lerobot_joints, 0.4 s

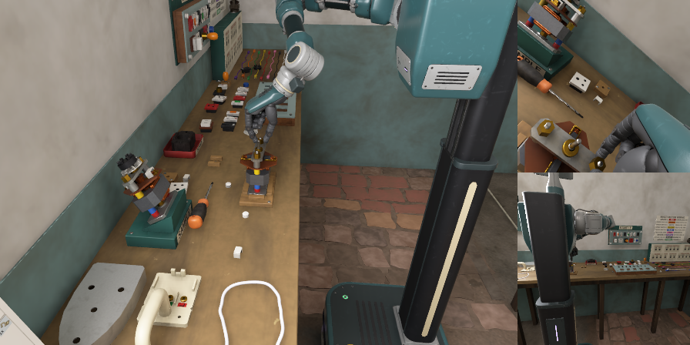R joints 95 27 -116 128 -139 79 -68, 432 8 935, 0 1 -100, 100 3 0, 3, tips 14 34 124, 16 59 125, 7 44 72, -10 40 64, -21 39 58. Torso joints 733. Base. Camera 347 924 1375, 8 -86 -51, -100 -10 0
{"j1.pos": 95.0, "j2.pos": 27.1, "j3.pos": -116.1, "j4.pos": 128.3, "j5.pos": -138.7, "j6.pos": 79.0, "j7.pos": -68.4, "grip.pos": 3, "thumb_x.pos": 14.5, "thumb_y.pos": 33.5, "thumb_z.pos": 124.3, "index_x.pos": 16.0, "index_y.pos": 58.7, "index_z.pos": 125.3, "middle_x.pos": 6.5, "middle_y.pos": 43.9, "middle_z.pos": 71.8, "ring_x.pos": -9.6, "ring_y.pos": 40.3, "ring_z.pos": 63.5, "little_x.pos": -21.0, "little_y.pos": 39.4, "little_z.pos": 57.7, "t1.pos": 732.8, "forward.pos": 0.0, "left.pos": 0.0, "turn_left.pos": 0.0}

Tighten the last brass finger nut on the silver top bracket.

{"j1.pos": 87.9, "j2.pos": 14.0, "j3.pos": -106.8, "j4.pos": 114.3, "j5.pos": -116.7, "j6.pos": 107.9, "j7.pos": -28.4, "grip.pos": 0, "thumb_x.pos": 16.5, "thumb_y.pos": 47.7, "thumb_z.pos": 119.5, "index_x.pos": 18.0, "index_y.pos": 44.7, "index_z.pos": 120.3, "middle_x.pos": 6.5, "middle_y.pos": 43.9, "middle_z.pos": 68.8, "ring_x.pos": -9.6, "ring_y.pos": 40.3, "ring_z.pos": 60.5, "little_x.pos": -20.8, "little_y.pos": 39.8, "little_z.pos": 54.2, "t1.pos": 733.9, "forward.pos": 0.0, "left.pos": 0.0, "turn_left.pos": 0.0}
